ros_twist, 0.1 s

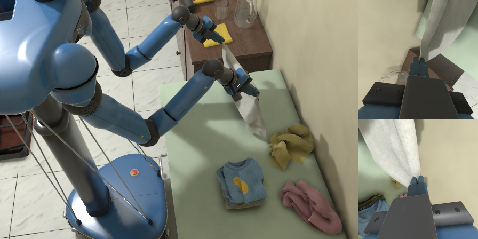R 644 -16 1063, 73 1 -68, 66 23 71, 4. L 572 288 1064, 73 1 -68, -67 -22 -71, 2. Base. Camera 297 -898 2172, 4 58 -81, 99 -13 -5

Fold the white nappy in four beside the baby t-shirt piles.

right_twist: {linear: {x: -0.089, y: -0.022, z: -0.089}, angular: {x: 0.00, y: 0.20, z: 0.00}}
right_gripper: {position: 0.006}
left_twist: {linear: {x: -0.088, y: -0.017, z: -0.089}, angular: {x: 0.00, y: 0.18, z: 0.00}}
left_gripper: {position: 0.000}
cmd_vel: {linear: {x: 0.000, y: 0.000}, angular: {z: 0.00}}
